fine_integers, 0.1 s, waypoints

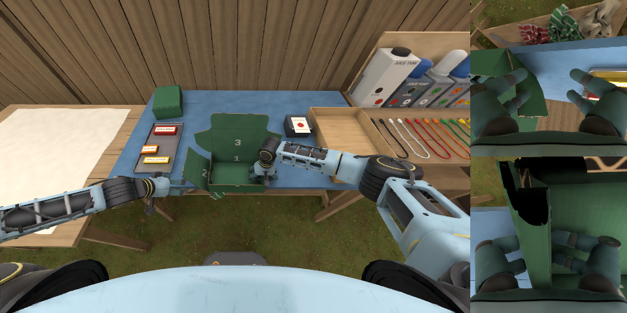R 464 -120 797, 1 0 -100, 2 100 0, 6, tips 19 -13 106, 19 9 104, -19 10 105, -19 -11 105. L 397 229 886, 52 -32 -79, 30 94 -18, 57, tips 19 36 119, 19 -37 119, -19 -36 119, -19 36 119. Base. Head 0 54. Camera 122 1 1445, 58 0 -81, 0 -100 0
46367,-11989,79658,237,31330,68,618,1862,-1298,10599,1857,940,10442,-1857,985,10511,-1857,-1146,10527,39659,22888,88623,3095,25052,-3511,5672,1863,3634,11928,1857,-3658,11874,-1857,-3613,11898,-1857,3649,11878,0,0,0,8,9485

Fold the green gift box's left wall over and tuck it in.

46299,-11966,78836,171,31335,-27,345,1862,-1130,10409,1857,816,10328,-1857,785,10311,-1857,-888,10323,40413,18342,91018,5171,26261,-5521,5729,1864,3637,11923,1857,-3707,11849,-1857,-3647,11900,-1857,3717,11921,4,74,-1,175,9377
